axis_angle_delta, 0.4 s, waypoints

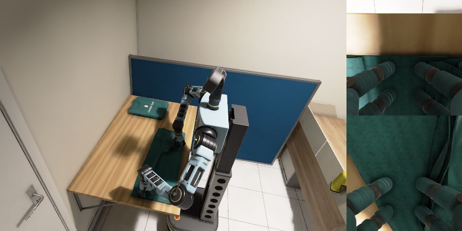R 225 -165 27, -9 4 -99, 92 -39 -10, 26, tips 19 -21 131, 19 21 131, -19 21 131, -19 -22 131. L 350 284 28, -10 0 -99, 99 -2 -10, 21, tips 18 19 131, 19 -18 131, -19 -18 131, -19 18 131. Base. Camera 166 992 1259, 8 -78 -62, -98 -17 8

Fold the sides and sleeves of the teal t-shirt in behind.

right position: -0.1 0.1 0.0; rotation: 0.62 0.78 -0.01 0.3; thumb: 0.0 0.0 0.0; index: 0.0 0.1 0.0; middle: 0.0 0.0 0.0; ring: 0.0 0.0 0.0
left position: -0.1 0.0 0.0; rotation: -0.15 0.99 -0.05 0.1; gripper: 2.5; thumb: 0.0 0.2 0.0; index: 0.0 -0.3 0.0; middle: 0.0 -0.3 0.0; ring: 0.0 0.3 0.0
base: 0.0 0.0 0.0
